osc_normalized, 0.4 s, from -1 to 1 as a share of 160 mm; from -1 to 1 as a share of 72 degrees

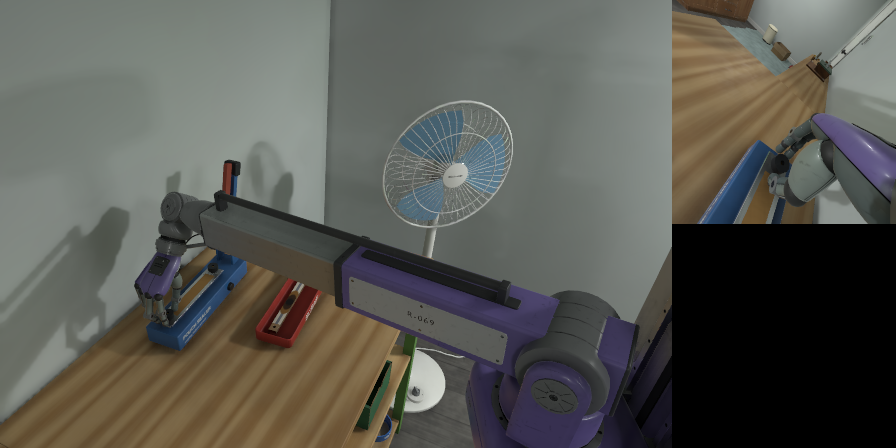R 769 -281 80, 1 -1 -100, 31 95 0, 29, tips 15 25 122, 24 70 123, 6 70 123, -9 31 78, -19 32 70. Base. Camera 385 493 860, 3 -83 -56, -100 -6 4

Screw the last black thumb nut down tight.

[0.000, 0.001, -0.001, 0.000, -0.001, 0.002, 0.43, 0.001, 0.018, 0.000, 0.000, -0.015, 0.000, 0.000, -0.013, 0.000, 0.000, 0.000, 0.000, 0.000, 0.000, 0.000, 0.000, 0.000, 0.000]
